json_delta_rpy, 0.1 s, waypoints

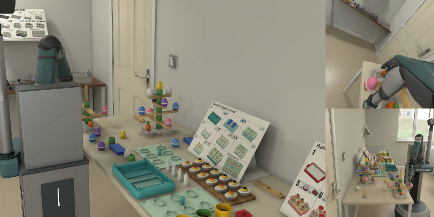R 582 -243 137, 4 7 -100, 84 -54 0, 71, tips 15 -12 123, 15 105 124, 6 44 77. Base. Camera -1539 286 745, 84 -47 -27, -48 -88 3

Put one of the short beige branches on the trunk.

{"arm": {"rotation": {"roll": -0.1, "pitch": 0.0, "yaw": -0.3}, "thumb": {"thumb_x": 0.0, "thumb_y": -0.9, "thumb_z": 0.7}, "index": {"index_x": -0.1, "index_y": 0.5, "index_z": 0.0}, "middle": {"middle_x": -0.3, "middle_y": -0.3, "middle_z": -2.6}}, "base": {"forward": -1.0, "left": 0.0, "turn_left": 0.0}}
